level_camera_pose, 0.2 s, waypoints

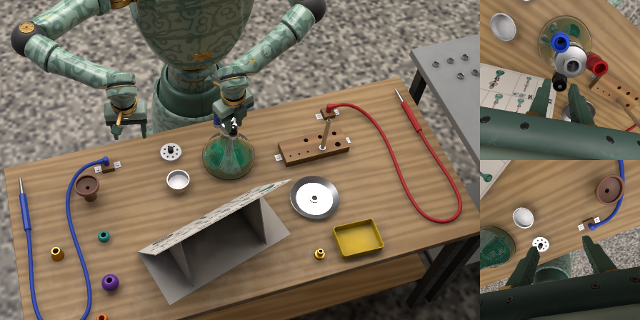R -267 1465 1038, 0 100 -1, -100 0 -9, 68. L 26 1481 1089, 2 100 0, 81 -2 59, 28. Base. Camera 1719, 3 84 55, 100 -3 0
R433866510500600499400500491068 L506870522502600500581498559028 B500500500

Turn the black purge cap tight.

L506870522502600500557499582028
